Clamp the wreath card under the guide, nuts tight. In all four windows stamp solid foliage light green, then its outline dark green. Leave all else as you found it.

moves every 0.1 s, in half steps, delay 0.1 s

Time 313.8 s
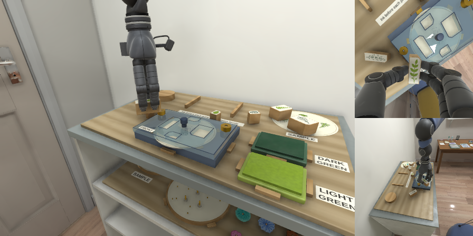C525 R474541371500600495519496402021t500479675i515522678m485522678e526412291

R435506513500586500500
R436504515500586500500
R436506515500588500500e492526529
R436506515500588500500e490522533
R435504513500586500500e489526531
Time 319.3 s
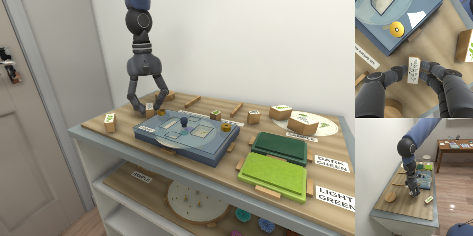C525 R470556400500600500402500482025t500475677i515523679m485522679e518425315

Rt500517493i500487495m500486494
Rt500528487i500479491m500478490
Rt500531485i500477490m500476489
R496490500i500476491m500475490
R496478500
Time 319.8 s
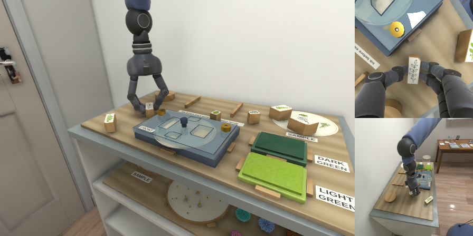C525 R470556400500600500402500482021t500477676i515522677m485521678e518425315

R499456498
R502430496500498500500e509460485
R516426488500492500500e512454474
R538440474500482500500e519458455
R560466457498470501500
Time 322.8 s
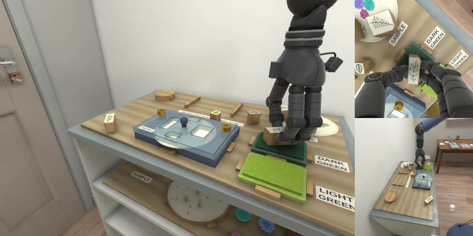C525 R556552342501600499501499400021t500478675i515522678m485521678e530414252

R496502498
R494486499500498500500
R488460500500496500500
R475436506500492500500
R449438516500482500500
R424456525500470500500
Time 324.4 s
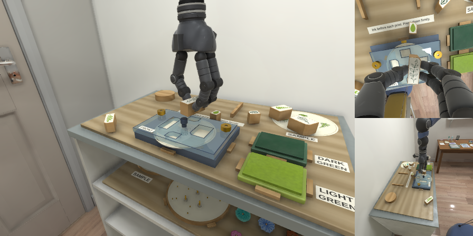C525 R504537361502600499571498429021t500478675i515522678m485521678e528403270

R437518521498474501500e495508548
R460534511500484500500e497522535
R479536504501492502500e499526517
R494522502501498502500
R497508499
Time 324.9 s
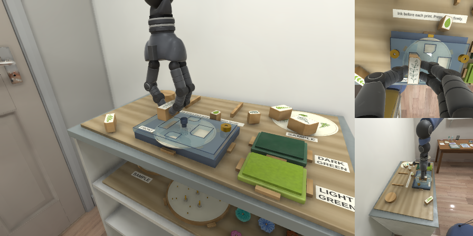C525 R490543367502600499584498445021t500478675i515522678m485521678e527405282

hold
hold
hold
hold
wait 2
R497502499499498498500
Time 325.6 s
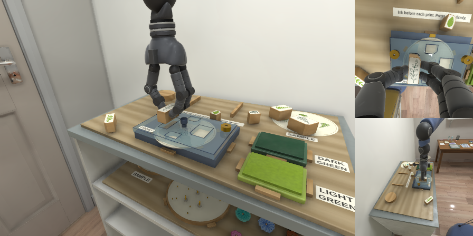C525 R490545367501600499584498445021t500478675i515522678m485521678e527406282

R497506499497498495500
R497508499
R497504502
R497504499
R497506499
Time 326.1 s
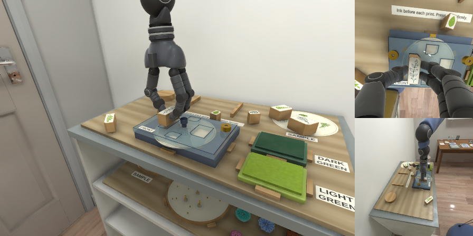C525 R490547367503600498584496446021t500478675i515522678m485521678e527407285

R499508498
R497506499
R497502499
hold
hold
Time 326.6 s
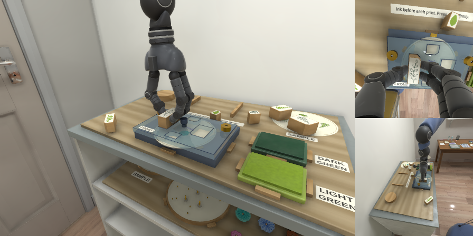C525 R490548367504600498584496446021t500478675i515522678m485521678e527408285

R498508501
R497514499
R497516499
R497514499
R497516499
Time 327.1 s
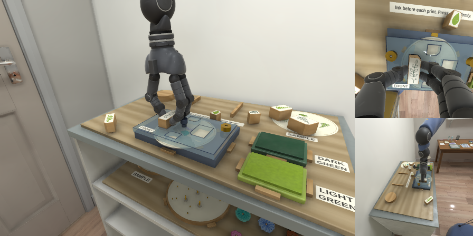C525 R490550367504600498584496446021t500478675i515522678m485521678e527409286

hold
hold
R497504499
R497488499
R497462502501502502500
R494438506500510500500e499468491
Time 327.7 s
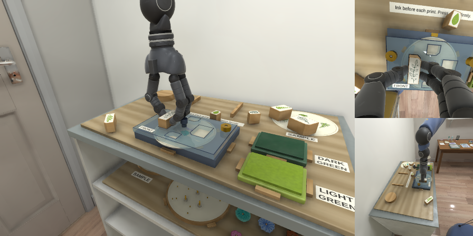C525 R490550367504600497584496446021t500478675i515522678m485521678e527409286

R485442517502534499500e495474508
R476464530500558500500e495494522
R474488538498576501500e494514535
R473496543500586500500e493520538
R473498543500590500500e492524539
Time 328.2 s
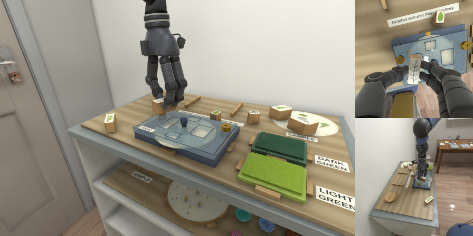C525 R487540372502600497558496419021t500478675i515522678m485521678e526405289

R472498542500590500500e492524536
R470498543500590500500
R471496544502590499500
R470498543500588500500
R470496543500590500500e492522529
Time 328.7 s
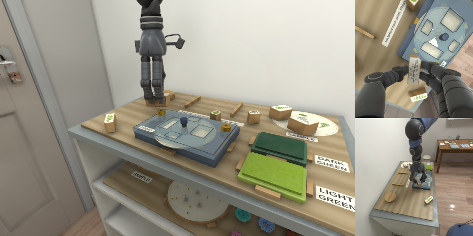C525 R480540384499600496481496402021t500478675i515522678m485521678e524411298

R470498543500590500500
R470498543502590499500
R472500542502588499500
R473508539500584500500
R478530533500566500500e489538531
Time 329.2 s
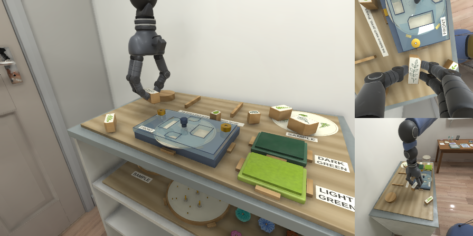C525 R473540395497600499416496446021t500478675i515522678m485521678e521418306

R484552520502544499500e491540523
R491560508502522499500
R496556500
R497540499
R497526499
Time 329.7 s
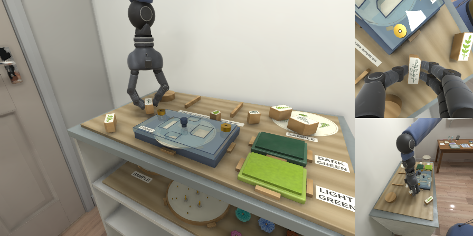C525 R471553401496600500402496479021t500478675i515522678m485521678e519427312

hold
R497500499
hold
hold
Rt500515495i500487496m500487496
Rt500499500i500499500m500499500
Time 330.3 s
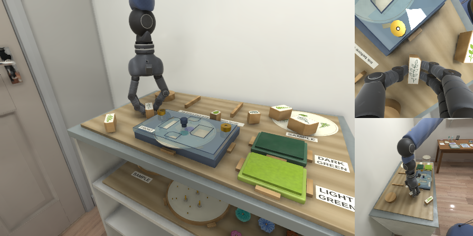C525 R470556401496600500402496479021t500478675i515522678m485521678e519429312

R497498499t500499500i500501500m500501500
Rt500498500i500503500m500503500
Rt500497500i500504500m500504500
R497494499t500492500i500508500m500510500
R497482499t500487500i500511499m500513499
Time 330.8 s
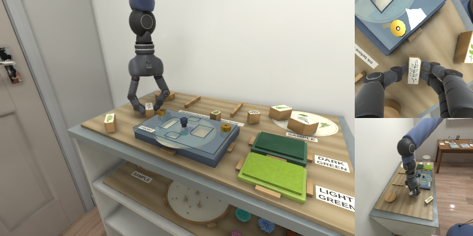C525 R470556401496600500402496479029t500474676i515526678m485525679e519430312

R499466498t500491501i500509500m500510500
R508448495m500505500
R521438492m500501500e510460479
R548452481t500499500
R575474473499498498500
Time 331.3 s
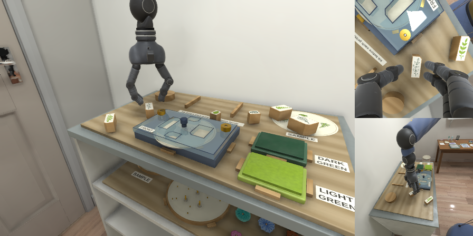C525 R474545399497600501402497479050t500463677i515536678m485536678e521424309

R598492464499496498500
R605498464
R608500464499496498500e517494444
R605500464e515490450
R605500464501496497500
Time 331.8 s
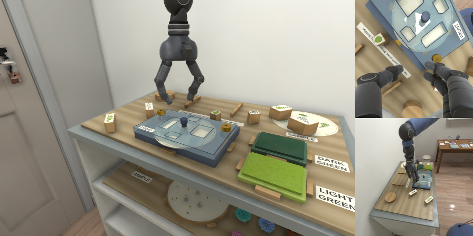C525 R500544390497600500403497476051t500462677i515536678m485536678e525420294

R604502462
R605500464501496497500
R607502463e510496463
R605502464501498497500
R607500463501496497500
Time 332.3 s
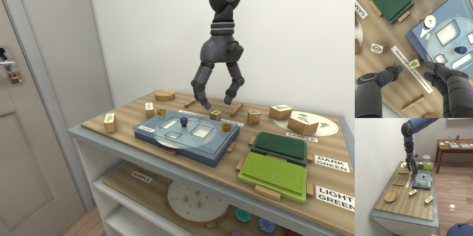C525 R528546380498600500404498473051t500462677i515536678m485536678e528419281

R605500464
R605500464501498497500
R605500464500496496500e502502492
R605500464e502502499
R603498465501496497500e499502503
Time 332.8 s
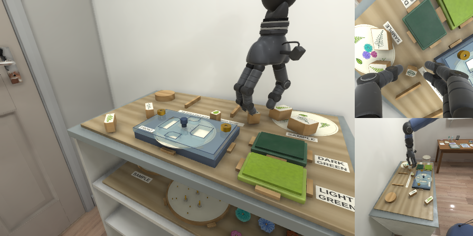C525 R557547370499600500405499469051t500462677i515536678m485536678e529419274

R596498465
R582498469501498497500
R565500475
R541502486
R521504492
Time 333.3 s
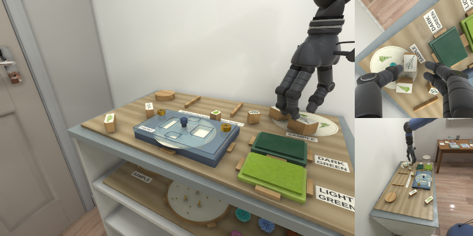C525 R579548362499600501405499468051t500462677i515536678m485536678e529419274

hold
R499498498501498497500
hold
R497496499499500498500
hold
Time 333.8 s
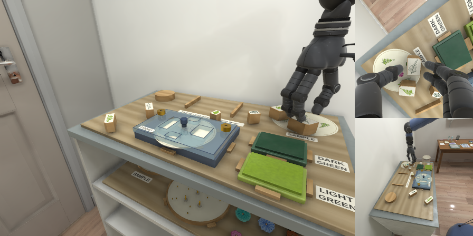C525 R581549362500600501406500467051t500462677i515536678m485536678e529420274

hold
hold
R496504500
R496512500500498500500
R496524500
R496528500500496500500
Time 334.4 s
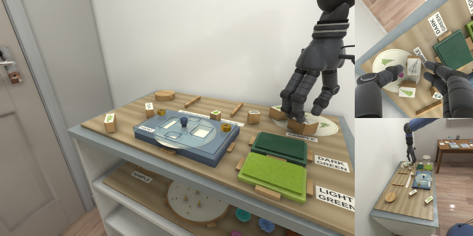C525 R581550362500600500406500467051t500462677i515536678m485536678e529420275

R497524499
R498512501
R497504499
hold
hold
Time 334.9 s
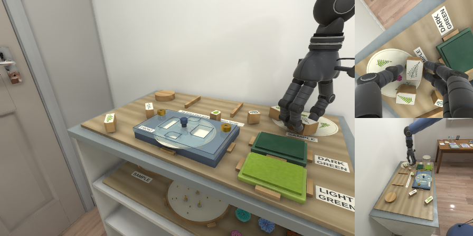C525 R581556362500600500406500465051t500462677i515536678m485536678e529424277

hold
Rt500504500i500495500m500495500
Rt500505500m500494500
Rt500505500i500495500
Rt500505500i500495500m500494500
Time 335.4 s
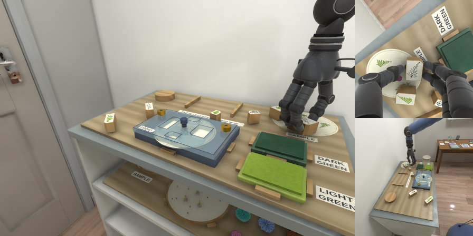C525 R581556362500600500406500465043t500466677i515532678m485531678e529424277

Rt500505500i500495500m500494500
Rt500505500i500495500m500494500
Rt500505499i500496499m500496499
Rt500517494i500487496m500487496
Rt500529488i500479492m500478492
Rt500532486i500476491m500475490
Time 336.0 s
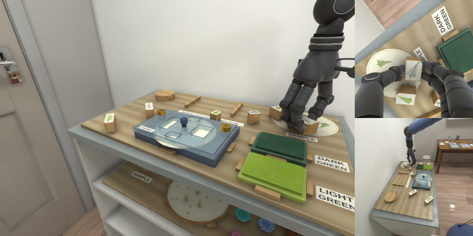C525 R581556362500600500406500465035t500470676i515528678m485527678e529424277

R497494499i500475491m500474490
R497484499
R496470498
R488452493500504500500
R478442483500508500500e505472475
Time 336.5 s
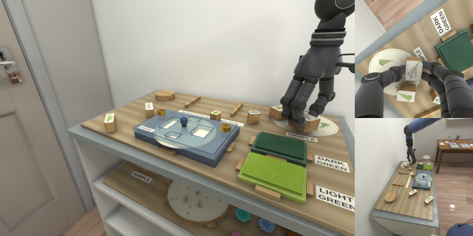C525 R581552362500600500406500465033t500471676i515527678m485527678e529422276

R456452469500518500500
R437472450499526503500
R425488439499532503500
R422494438499534503500
R428498444499532503500
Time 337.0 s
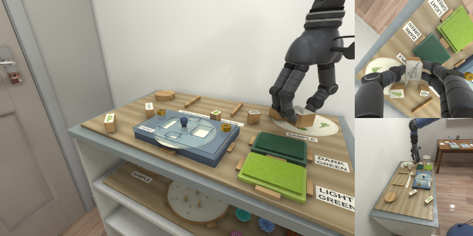C525 R567544351500600500401500486033t500471676i515527678m485527678e530418259

R439500453499528503500
R458514468499518503500
R474526481499510503500e500510493
R487532491
R494530499
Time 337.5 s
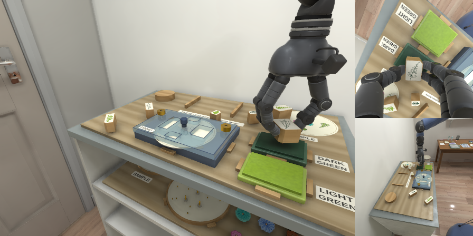C525 R556549342499600500400499504033t500471676i515527678m485527678e530420246

R497526499
R496516498
R498514497
R498514497
hold
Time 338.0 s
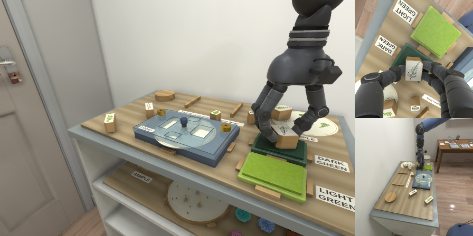C525 R556552342498600501400498504033t500472675i515527678m485527678e530421247

hold
R498502497
R496486498
R490460499500502500500
R481436503500506500500
R455436507500514500500
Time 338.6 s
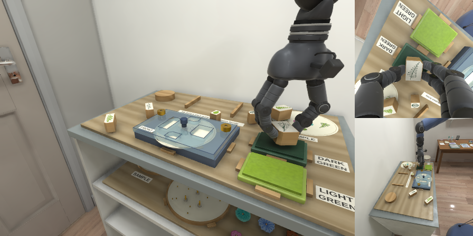C525 R555548342498600501400498505033t500471675i515527678m485527678e530421246

R429456515500522500500
R409478520498530501500e501496509
R399492524498534501500e502498518
R395496525498536501500e501506521
R394494523500536500500e502508518
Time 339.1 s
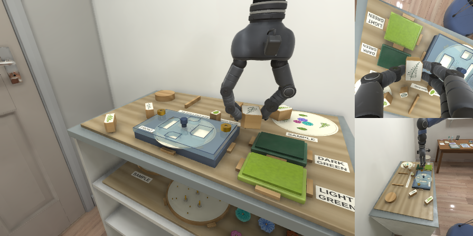C525 R535540347499600501404498528033t500471675i515527678m485527678e529418245

R397496521500534500500e502508522
R408496519499530503500
R429506515499524503500
R452518510499516503500
R474522505500508500500
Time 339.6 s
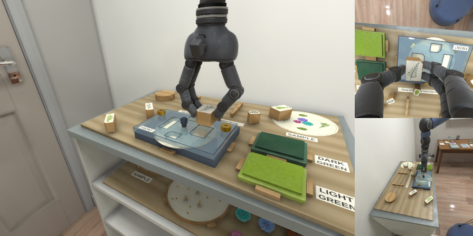C525 R513541352499600501415498553033t500471675i515527678m485527678e530419251

R488518500
R496508500
R498500501501500502500
hold
R497496499
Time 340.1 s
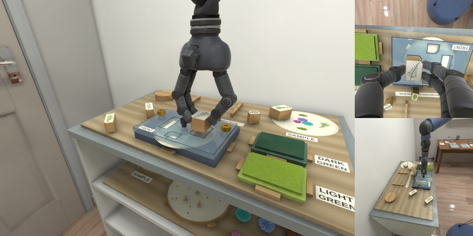C525 R511545353498600501416498555033t500471675i515527678m485527678e530422252

hold
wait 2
R497502499502502499500
R496506498
R496506498
R497504499
